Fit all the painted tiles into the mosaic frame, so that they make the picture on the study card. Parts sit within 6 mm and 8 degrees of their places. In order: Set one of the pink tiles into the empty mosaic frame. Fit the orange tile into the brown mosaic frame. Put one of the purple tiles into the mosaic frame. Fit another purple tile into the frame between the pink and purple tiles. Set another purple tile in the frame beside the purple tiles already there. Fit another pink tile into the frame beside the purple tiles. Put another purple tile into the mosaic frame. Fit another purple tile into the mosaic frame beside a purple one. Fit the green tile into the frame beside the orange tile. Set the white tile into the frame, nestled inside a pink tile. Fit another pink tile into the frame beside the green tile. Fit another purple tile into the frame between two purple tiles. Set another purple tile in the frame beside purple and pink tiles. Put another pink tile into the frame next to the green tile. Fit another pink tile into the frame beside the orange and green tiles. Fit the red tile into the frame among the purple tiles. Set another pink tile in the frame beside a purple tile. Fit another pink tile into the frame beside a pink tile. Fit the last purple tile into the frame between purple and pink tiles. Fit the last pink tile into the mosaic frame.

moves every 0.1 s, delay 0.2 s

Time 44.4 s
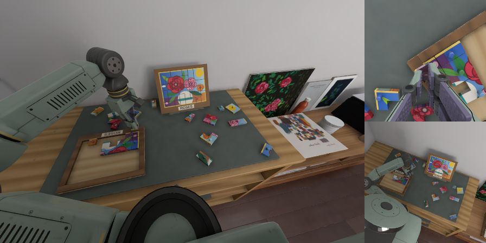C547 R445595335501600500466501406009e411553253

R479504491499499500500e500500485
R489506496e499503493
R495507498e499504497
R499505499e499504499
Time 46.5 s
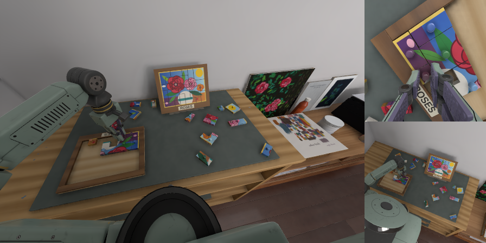C547 R434604330500600500468500405018e410557245

R504486523500499500500
R506493538500498500500
R508498550500498501500
R508502554500497501500
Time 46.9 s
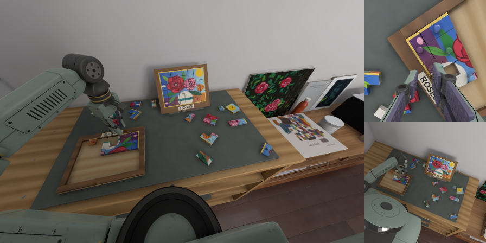C547 R435596337501600500469500405028e411553255

R508505552501497500500
R507506547501498500500
R506506541501498500500
R505504529
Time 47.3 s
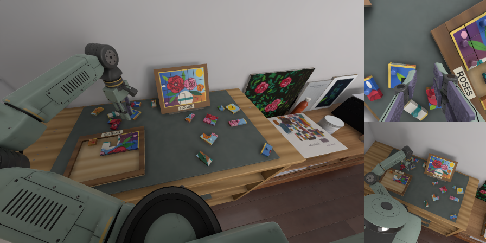C547 R439597360501600499472499404028e416552277

R503503518501499501500
R501502509
hold
hold
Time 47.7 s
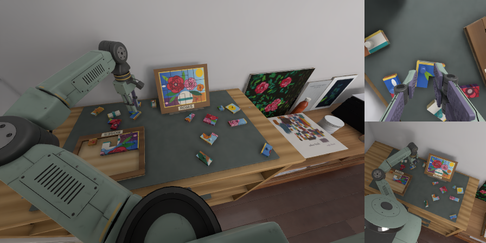C547 R441599371500600499474499403028e419553285

hold
hold
R500507500
R500514500
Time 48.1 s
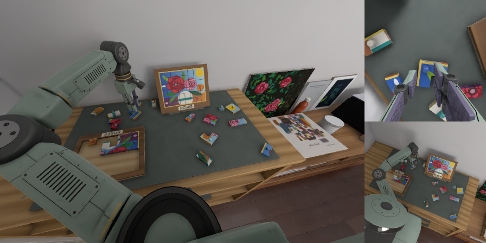C547 R440599371500600500474500403028e419553285

R500516500
R500514500500500500472
R500509499
R499505500
